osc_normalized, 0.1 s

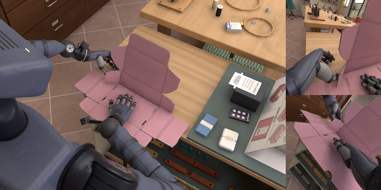R 449 20 766, 22 7 -97, 92 32 23, 29, tips 56 104 74, 27 143 97, 4 153 102, -18 145 98, -39 119 90. L 613 150 837, -7 -73 -68, -100 9 0, 48, tips 15 -18 124, 21 -80 125, 4 -82 125, -12 -81 122, -27 -81 110. Base. Camera -100 -395 1800, 54 30 -78, 52 -86 3

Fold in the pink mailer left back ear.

[0.000, 0.000, 0.000, 0.000, 0.000, 0.000, 0.46, 0.000, 0.000, 0.000, 0.000, 0.000, 0.000, 0.000, 0.000, 0.000, 0.000, 0.000, 0.000, 0.000, 0.000, 0.000, -0.030, -0.053, 0.023, -0.157, 0.015, -0.007, 1.00, 0.005, -0.051, -0.027, 0.003, 0.039, -0.013, 0.000, 0.033, -0.007, 0.000, 0.000, 0.000, 0.000, 0.000, 0.000, 0.000, 0.000, 0.000]
